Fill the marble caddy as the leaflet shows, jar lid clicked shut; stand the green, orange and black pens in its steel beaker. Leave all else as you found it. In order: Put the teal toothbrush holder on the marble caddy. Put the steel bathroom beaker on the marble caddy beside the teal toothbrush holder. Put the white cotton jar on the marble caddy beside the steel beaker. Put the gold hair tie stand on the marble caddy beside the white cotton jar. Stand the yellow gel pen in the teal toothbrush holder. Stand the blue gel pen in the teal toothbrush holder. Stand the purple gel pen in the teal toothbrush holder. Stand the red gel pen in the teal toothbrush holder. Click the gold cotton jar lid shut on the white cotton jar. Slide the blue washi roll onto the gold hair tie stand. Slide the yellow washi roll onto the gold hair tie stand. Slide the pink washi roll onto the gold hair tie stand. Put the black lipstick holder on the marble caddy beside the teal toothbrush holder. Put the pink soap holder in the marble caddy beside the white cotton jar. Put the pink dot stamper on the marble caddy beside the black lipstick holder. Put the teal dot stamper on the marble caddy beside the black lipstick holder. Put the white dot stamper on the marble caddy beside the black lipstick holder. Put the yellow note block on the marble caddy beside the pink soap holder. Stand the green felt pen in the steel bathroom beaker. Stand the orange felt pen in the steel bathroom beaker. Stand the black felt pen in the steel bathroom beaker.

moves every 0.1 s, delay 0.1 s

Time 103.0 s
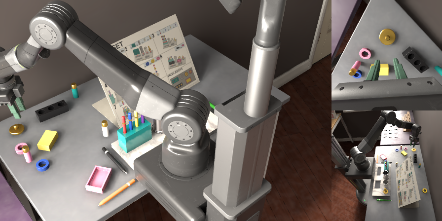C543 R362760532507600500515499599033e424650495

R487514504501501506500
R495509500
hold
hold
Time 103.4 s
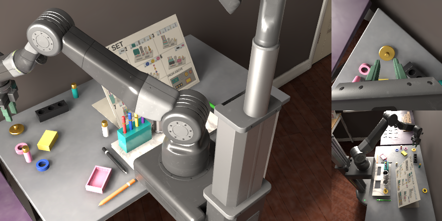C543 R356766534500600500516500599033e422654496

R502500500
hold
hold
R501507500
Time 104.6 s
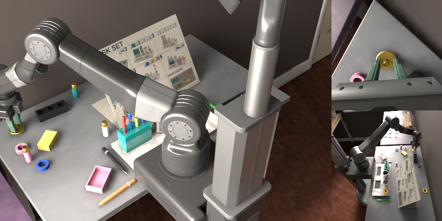C543 R357780534499600500516500599033e419662498

hold
R501499499
hold
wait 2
R501492500
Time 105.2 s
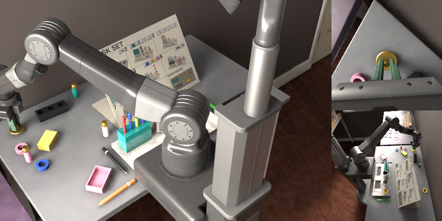C543 R357780534499600500516500599014e419662498

R503483500
R510472501
R519464501
R532460502
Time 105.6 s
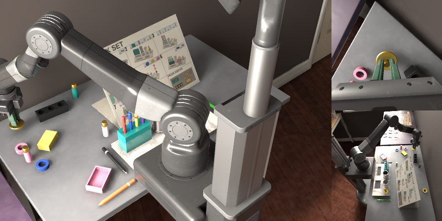C543 R360769535499600500516500599014e424652497

R545461503499500499500
R553465504
R556469504
R558472503
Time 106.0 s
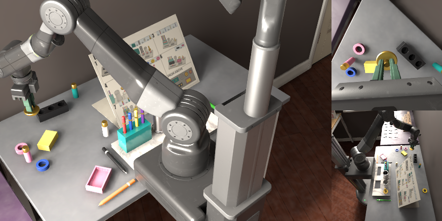C543 R381754536499600500516501599014e439633497

R559473503500499500500
R559475504
R559476505500499499500
R560477504
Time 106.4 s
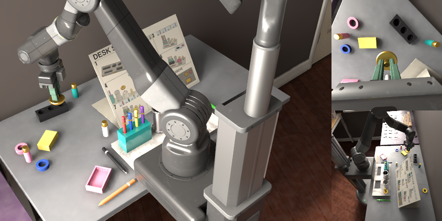C543 R407743537499600499514501599014e457618495

R561478504
R561480504
R561481505500499500500
R561481505
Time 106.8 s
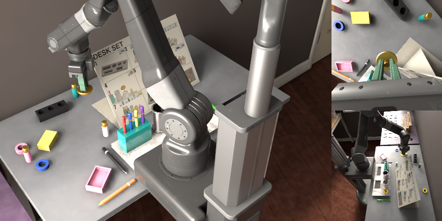C543 R433734539499600499514501599014e476608492

R562482504
R562485504
R563487504501499499500
R563491504
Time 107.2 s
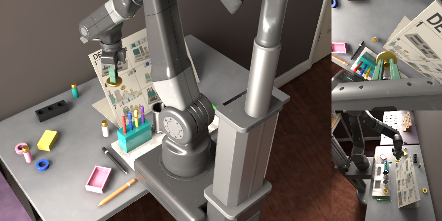C543 R459728541498600500513500599014e493602486

R563495504
R563501505
R562508505500499499500
R558519505
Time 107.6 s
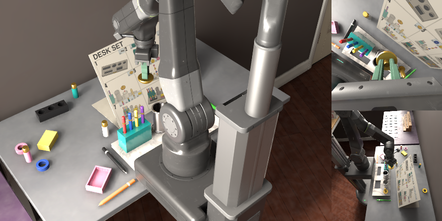C543 R487728542498600500512500599014e503600483

R553529505
R543540504
R531547503
R518544502
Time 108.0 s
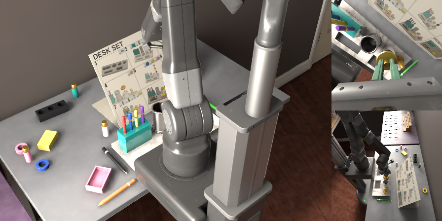C543 R505744544498600500512501599014e502604500

R509536501
R504527500
R502518500
R501509500
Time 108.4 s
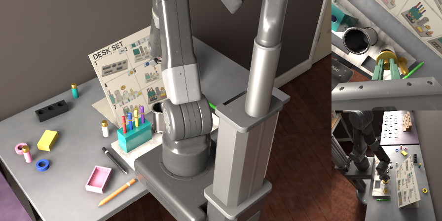C543 R508757544499600500512500599014e499610516

hold
hold
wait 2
R499500499
R498500499
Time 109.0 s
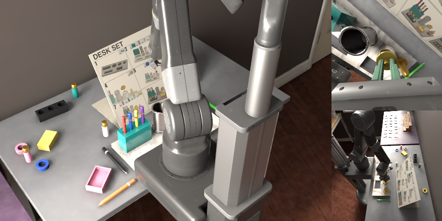C543 R508758544499600500512500599014e499611517

hold
hold
hold
R501500499
R502500499501499501500
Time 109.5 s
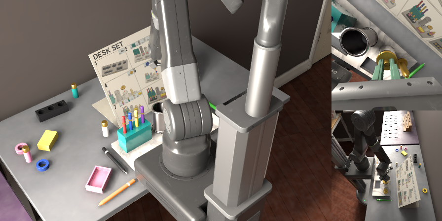C543 R508758544499600500512500599014e499611517

R502501499
R501503499500500500500
R500505500
R500506500
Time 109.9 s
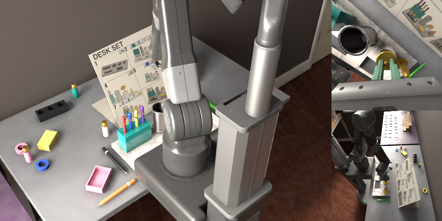C543 R508759544498600500511500599014e499612518

R500505499
R500505499
R500505499
R500506499
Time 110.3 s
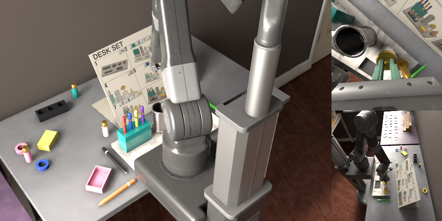C543 R508761544498600500511500599014e498613521

R500507499
R500500499
hold
hold
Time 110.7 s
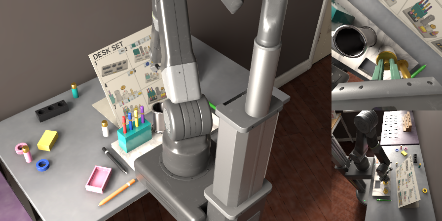C543 R508761544498600500511500599014e498613521

hold
hold
hold
R500500499500500500511
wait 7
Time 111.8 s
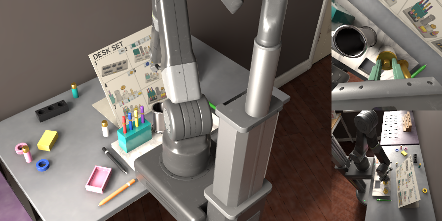C543 R508761544498600500511500599025e498613521

R500497499
R500491499
R499482499
R494471498
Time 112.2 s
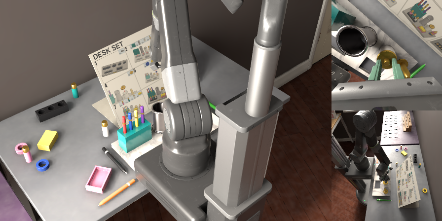C543 R508757544498600500511500599025e499611516

R484465496500499500500
R466469492500498500500
R451478489500498500500
R442490488499498500500
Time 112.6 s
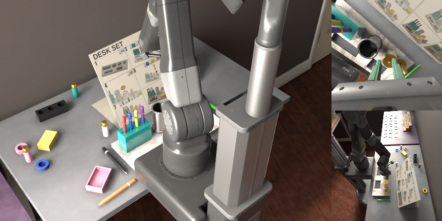C543 R495745541499600501509499600025e498604498

R439499488499497501536
R438506487499497501500
R438509486500497501500
R438511485500497500500
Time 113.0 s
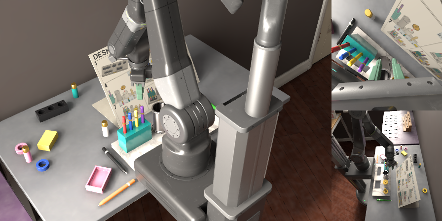C543 R471745537499600500505500600025e489605496

R439512483499497500500
R441513481499497501500
R442513478499496501500
R443514475500496501500
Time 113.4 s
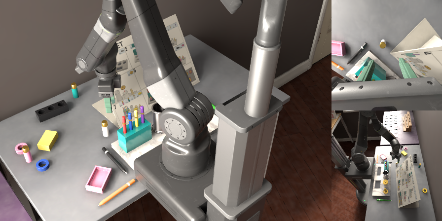C543 R442751528500600500499500600061e469611493

R445514472500497501500
R447514468500497501500
R449514465499497500500
R452515462499497500500
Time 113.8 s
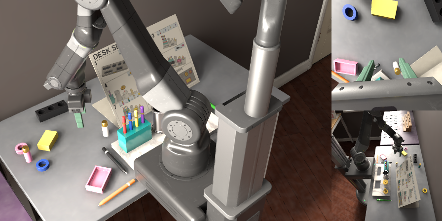C543 R418757514500600500495500600061e454617486

R454516460500498501500
R456516460500498501500
R459516462500498501500
R466515469500498501500
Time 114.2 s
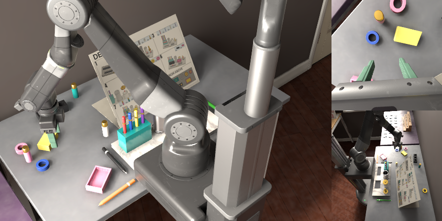C543 R399764497500600501492500600061e442625476

R475513476
R485511485
R492509491
R496505496
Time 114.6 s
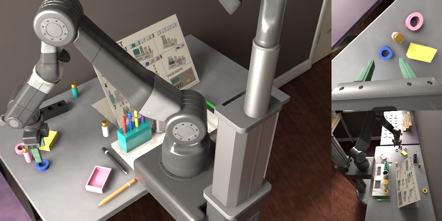C543 R391769490500600501490499600061e436631471

hold
hold
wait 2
R502499500
R503499501
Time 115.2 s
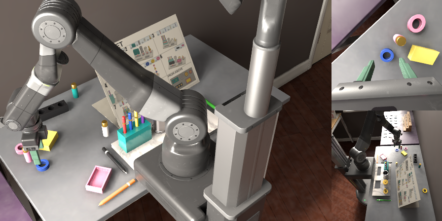C543 R390769490500600500490500600061e435631471

hold
hold
hold
R500506500500499500500
R500515500
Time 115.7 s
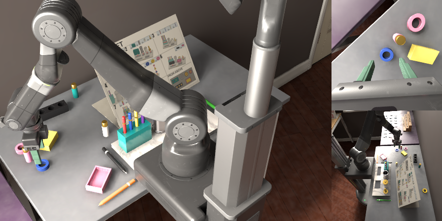C543 R391769490500600500490500600061e434632472

R500523500
R500526500499500500500
R501522500
R501515500500500500460
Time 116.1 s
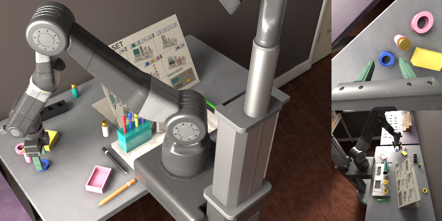C543 R390780490500600499490501599061e428639472

R501507500500500500460
R501503499500500500460
R501501500500500500460
R501500500500500500490
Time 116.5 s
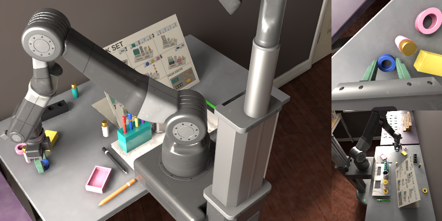C543 R390783490500600499490501599041e427641472

R501500500500500500490
R501500500500500500490
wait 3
R501493500
R502484501
R506472504
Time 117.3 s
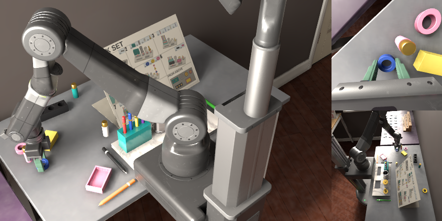C543 R390780490501600499490501599041e428639472

R512463509
R522460518
R532462528500499500500
R539470535
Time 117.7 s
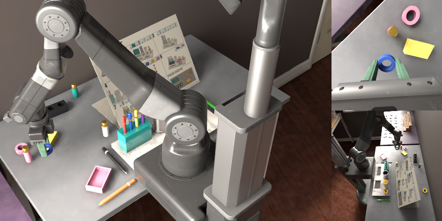C543 R399764498500600499489501599041e442625477

R543477538
R545483540
R547487540501499500500
R548489539
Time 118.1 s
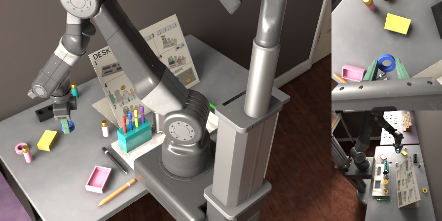C543 R418756515500600499488501599041e455617486

R550489538
R552490536
R553490533
R554490530501499499500
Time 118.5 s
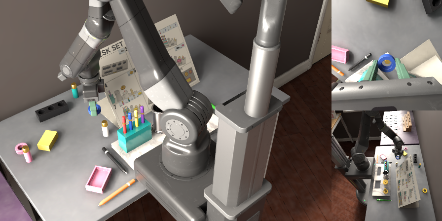C543 R440751530499600499488501599041e468612495

R556490527
R558491525
R559491523
R559491520
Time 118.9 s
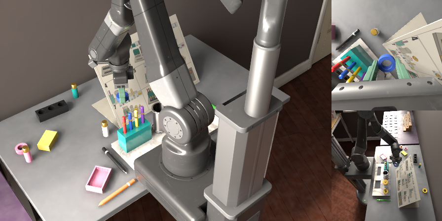C543 R465747541499600500487500599041e482608500

R560491518501499499500
R560492516
R561493515
R561496515
